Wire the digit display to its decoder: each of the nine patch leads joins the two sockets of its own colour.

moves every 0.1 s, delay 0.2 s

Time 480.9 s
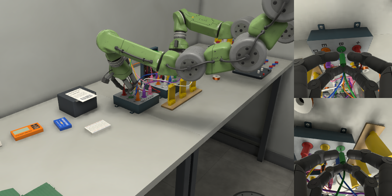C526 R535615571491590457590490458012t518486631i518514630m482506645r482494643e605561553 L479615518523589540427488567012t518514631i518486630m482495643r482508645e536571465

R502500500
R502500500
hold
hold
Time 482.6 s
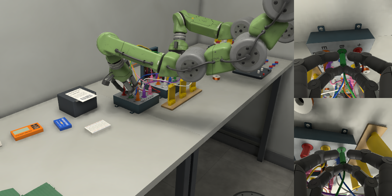C526 R535616571490590457590490458012t518486631i518514630m482506645r482494643e604562554 L479617518523589540427488567012t518514631i518486630m482495643r482508645e536571465

R502505500 L501504500r500483492
R502508499 L501506500r500483491
R502510499 L501507500r500483491
R502509499m500484492 L502509499
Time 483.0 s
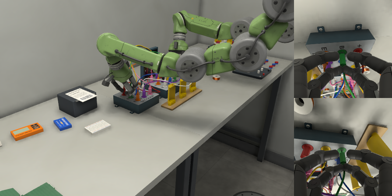C526 R535617571490590457590490458012t518486631i518514630m482506645r482494643e604562554 L479618518523589540427488567012t518514631i518486630m482494643r482506644e536571465

R503511498m500484492 L503511498
R503513498 L504513498
R503515498m500484492 L504515499
R504517498 L503515499
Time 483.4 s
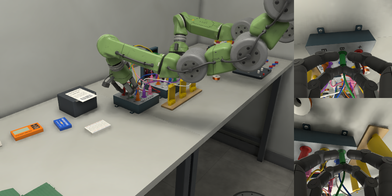C526 R535618571489590457590491458012t518486631i518514630m482505644r482494642e604563554 L479619518522588541427487567012t518514631i518486630m482494642r482505643e536572465

R504516498 L504517498
R504518498 L505519497m500509497
R505521497r500510497 L506522497m500512496
R505523497r500516496 L505524497m500516495
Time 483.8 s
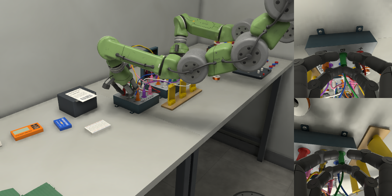C526 R536620571488589457590491458012t518486631i518514630m482503642r482493642e605564554 L479620518522588542427486567012t518514631i518486630m482496642r482507642e536572464

Rr500515497 L505524498
R504522498r500513499 L504523499m500515495
R502516499r500512500 L502518500m500516494
R501510500r500512501 L500511502
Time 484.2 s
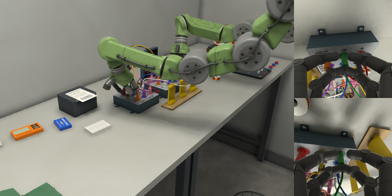C526 R536620570487589457590493458012t518486631i518514630m482503642r482493641e605565554 L479620517522587543427485567012t518514631i518486630m482498642r482509642e536573464

R499504501 L499505503
R499500501r500514498 L499500504m500503497
R500499500r500517494 L500500503m500506494
Rr500509495
